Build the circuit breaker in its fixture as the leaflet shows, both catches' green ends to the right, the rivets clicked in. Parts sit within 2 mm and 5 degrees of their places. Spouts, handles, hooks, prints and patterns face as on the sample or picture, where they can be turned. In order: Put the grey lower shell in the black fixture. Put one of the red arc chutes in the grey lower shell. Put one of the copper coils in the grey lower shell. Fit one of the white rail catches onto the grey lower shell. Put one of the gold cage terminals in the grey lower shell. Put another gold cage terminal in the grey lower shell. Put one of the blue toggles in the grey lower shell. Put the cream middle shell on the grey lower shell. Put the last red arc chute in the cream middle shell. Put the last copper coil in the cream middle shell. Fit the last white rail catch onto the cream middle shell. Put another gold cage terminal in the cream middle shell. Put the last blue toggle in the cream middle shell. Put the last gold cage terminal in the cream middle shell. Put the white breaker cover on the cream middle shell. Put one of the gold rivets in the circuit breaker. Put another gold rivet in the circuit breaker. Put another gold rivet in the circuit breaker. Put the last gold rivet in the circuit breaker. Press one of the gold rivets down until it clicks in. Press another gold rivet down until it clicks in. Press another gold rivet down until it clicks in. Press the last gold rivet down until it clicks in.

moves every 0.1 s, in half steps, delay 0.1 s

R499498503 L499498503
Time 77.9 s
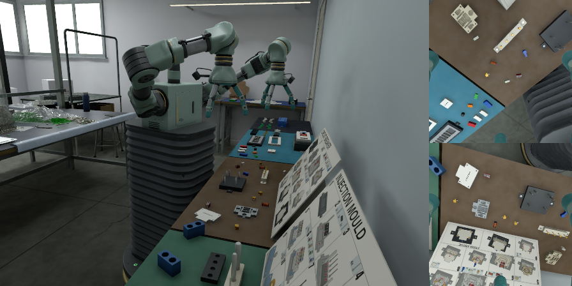C515 R506537487500600500552500585142t500418647i571541647m429541647e442501470 L565539556500600500448500415142t500582647i571459647m429459647e557494625

B501497501
B503487503
B507474507
B511461511
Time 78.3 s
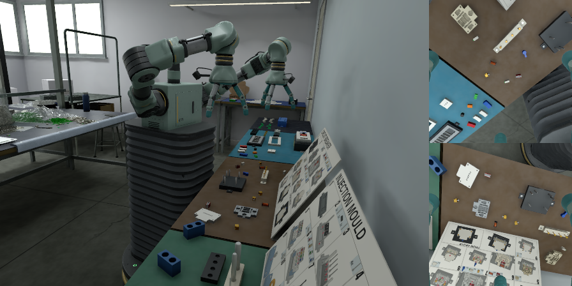C515 R506536486500600500552500585142t500418647i571541647m429541647e442501469 L565539556500600500448499415142t500582647i571459647m429459647e556494624

L491498487 B514451514
B516443515
R496498498 B517438516
B518436517
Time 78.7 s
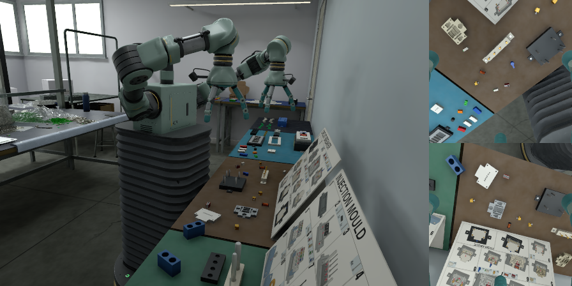C515 R505537467500600500549500587142t500418647i571541647m429541647e441501450 L561539538500600500451500413142t500582647i571459647m429459647e550494609

B518438517
B516443516
B514450514
B511460511
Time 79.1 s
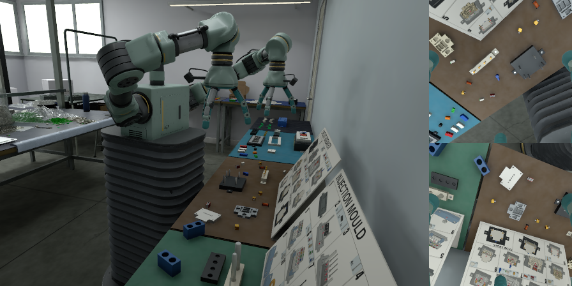C515 R504537445500600501545500589142t500418647i571541647m429541647e441501426 L557539519500600501455500410142t500582647i571459647m429459647e543494590

B508472507
B504486503
hold
hold
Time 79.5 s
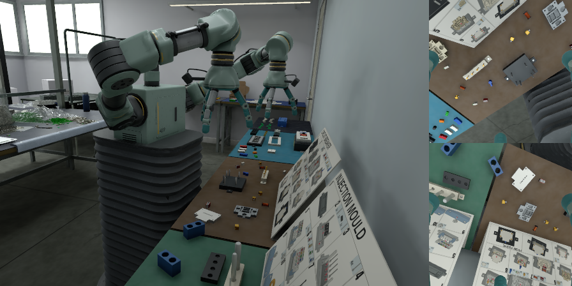C515 R504537436500600501543499590142t500418647i571541647m429541647e442500414 L555539511500600501457501410142t500582647i571459647m429459647e540494580

hold
hold
hold
hold
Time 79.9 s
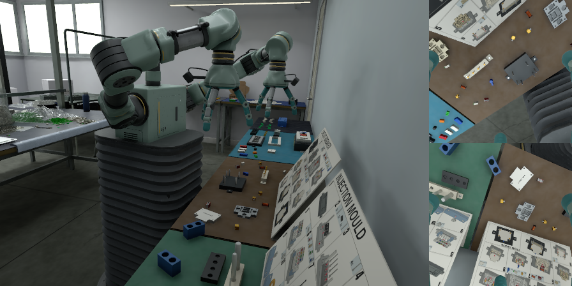C515 R504536438500600500543500590142t500418647i571541647m429541647e442501414 L556539513500600500457500410142t500582647i571459647m429459647e540494580

hold
hold
hold
hold
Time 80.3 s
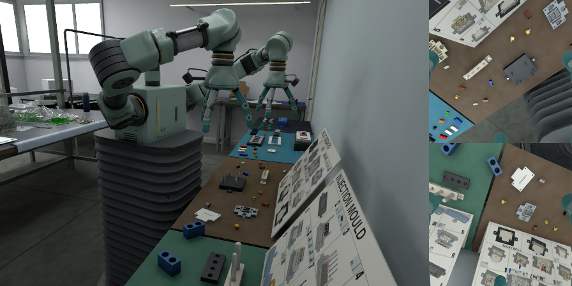C515 R504537437500600500543500590142t500418647i571541647m429541647e442501414 L556539512500600500457500410142t500582647i571459647m429459647e540494580

hold
hold
R487490494500496500500 L492494491500506500500t500494500i495503500m505503500
R469484485500492500500 L483494478500516500500t500488500i489506500m511506500
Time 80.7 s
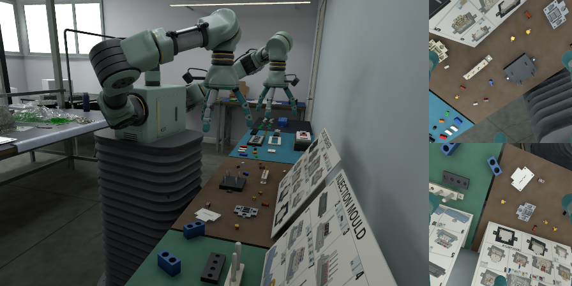C515 R504536437500600500543500590142t500418647i571541647m429541647e442501414 L556539512500600500457500410142t500582647i571459647m429459647e540494580

R433484462500484500500 L465510449500536500500t500488500i490506500m510506500
R400492441500474500500 L448534419500554500500t500491500i491505500m509505500
R372504423500468500500 L435566396500566500500t500494500i490506500m509506500
R358518413500464500500 L429590386500572500500t500495500i491505500m509505500
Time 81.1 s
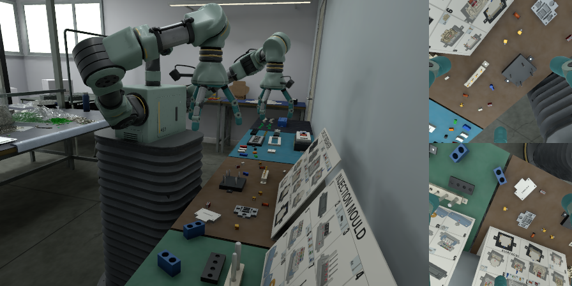C515 R494535431500600500534500594142t500418647i571541647m429541647e433500411 L551542504500600500440500420120t500568647i559466647m441466647e539494574

R354530411500462500500 L432612391500570500500t500495500i497502500m503502500
R356542414500462500500 L438628400498566501500t500494500i497502500m503502500
R361554418498462501500 L446640413497560499500t500502500i497502500m503502500
R367566424498464501500 L452648426497552499500t500499500i490506500m509505500
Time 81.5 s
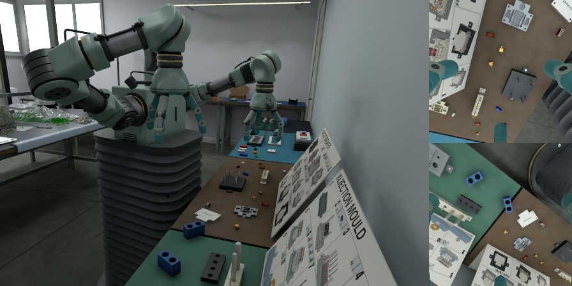C515 R471540416501600501514499599142t500418647i571541647m429541647e409507406 L540560486500600501414501448106t500561647i552470647m448470647e539503558

R382584431498468501500 L460658438497544499500t500497500i499500500m501500500
R401598443498472501500 L467662450498534501500i497501500m503502500
R432592461 L474664464498526501500i504498500m497498500e505620452
R461574480498488501500 L482656476498518501500e503616465
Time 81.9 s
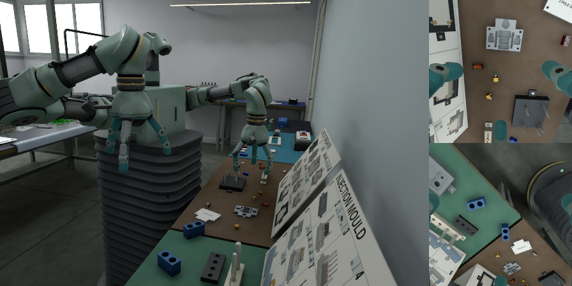C515 R452554405501600500497500600142t500418647i571541647m429541647e390523405 L534585475500600500404500471098t500559647i548472647m452472647e540518546

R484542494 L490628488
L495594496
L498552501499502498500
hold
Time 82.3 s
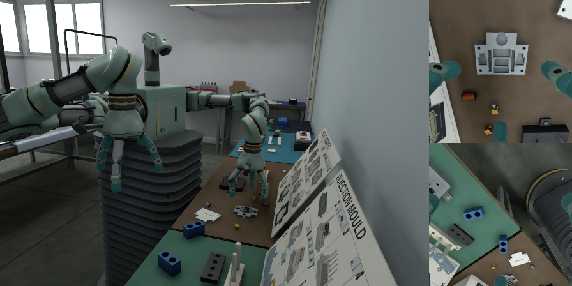C515 R449562403500600500493500600142t500418647i571541647m429541647e385532405 L532606472499600500403500476101t500559647i550471647m450471647e540534542

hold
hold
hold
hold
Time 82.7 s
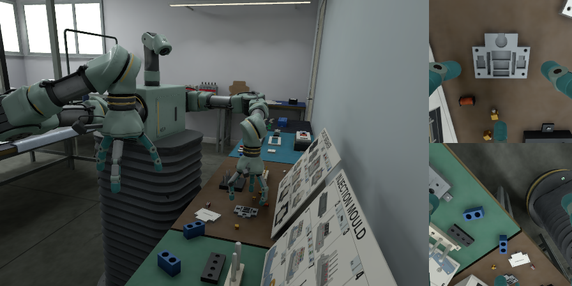C515 R449562402500600500493500600142t500418647i571541647m429541647e385532405 L532607472500600500403500477101t500559647i550471647m450471647e540536542

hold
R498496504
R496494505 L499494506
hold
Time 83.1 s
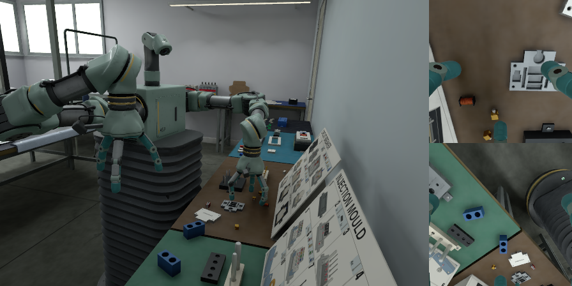C515 R449562403500600500493500600142t500418647i571541647m429541647e385532405 L532607472500600500403500477101t500559647i550471647m450471647e540536542

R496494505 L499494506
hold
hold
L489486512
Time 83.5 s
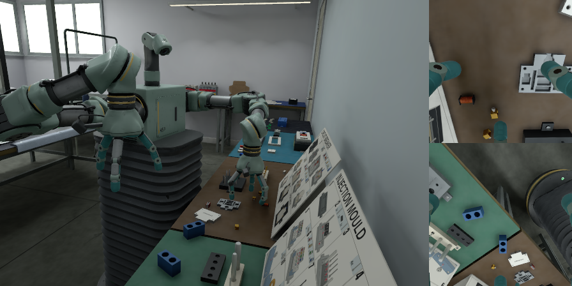C515 R449561403500600500493500600142t500418647i571541647m429541647e385532405 L532607473500600500403500477101t500559647i550471647m450471647e540536542

L473476525
L443476549500502500500
L420486568
L420504568
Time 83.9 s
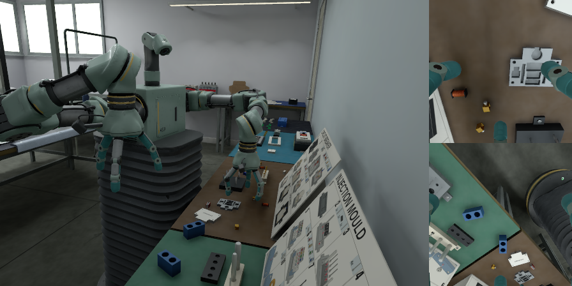C515 R449561403500600500493500600142t500418647i571541647m429541647e385532405 L527604477500600500403500477101t500559647i550471647m450471647e542534544

L438516555
R499496503 L465518530
hold
hold
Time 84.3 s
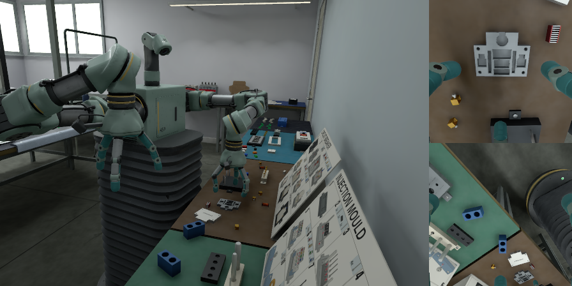C515 R449561403500600500493500600142t500418647i571541647m429541647e385532405 L518607485500600500403500478101t500559647i550471647m450471647e544535549

L498498504
hold
hold
L499514503
L501532502498502501500
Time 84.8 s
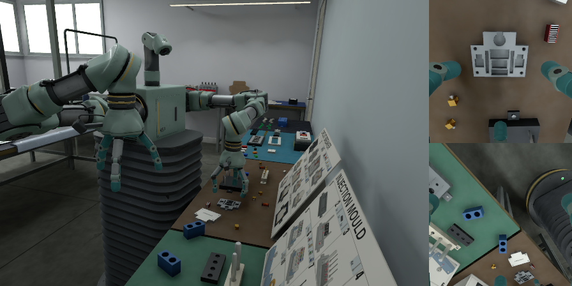C515 R449561403500600500493500600142t500418647i571541647m429541647e385531405 L518607485500600500403500478101t500559647i550471647m450471647e544535549

L500546500
L500548500
L499542503
L498534504
